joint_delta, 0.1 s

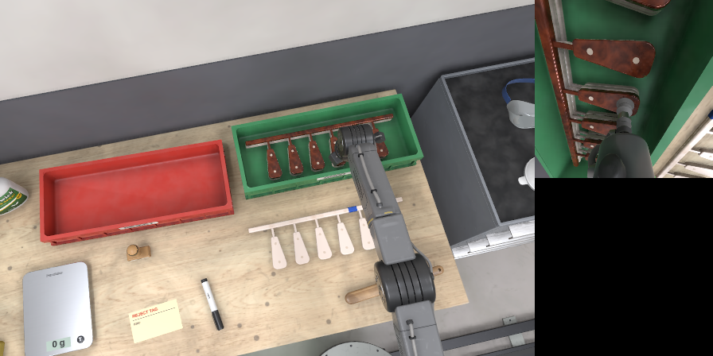R joints -10 65 -9 45 9 62 -116, 743 74 35, 16 1 -99, -86 -48 -14, 0. Torso joints 515. Base. Camera 325 318 1170, 32 -3 -95, -10 -100 0

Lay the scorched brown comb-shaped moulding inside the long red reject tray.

R500500500505500495499500 B500500500
